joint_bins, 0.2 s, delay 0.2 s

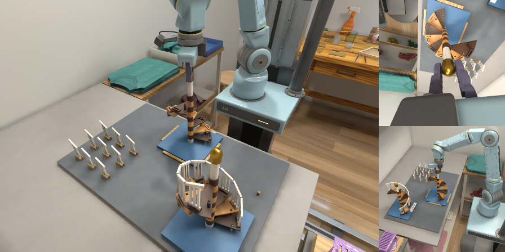R joints 43 12 43 110 -30 71 -133, 463 -48 287, 0 0 -100, 89 45 0, 22. Torso joints 503. Base. Camera 939 285 566, -63 -45 -64, -57 82 -1

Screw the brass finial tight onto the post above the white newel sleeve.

123 127 123 129 130 128 159 1 128 128 128 128
